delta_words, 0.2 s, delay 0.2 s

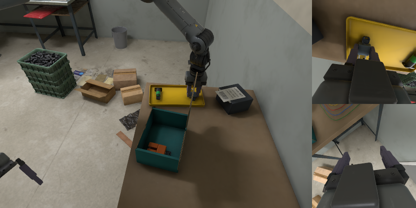R -360 533 183, 60 71 -37, -55 3 -84, 94. L 190 628 711, 0 100 0, -100 0 1, 35. Base. Camera 651, 0 70 71, 100 -1 0

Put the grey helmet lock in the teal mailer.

R right 0 L up 66 close 35
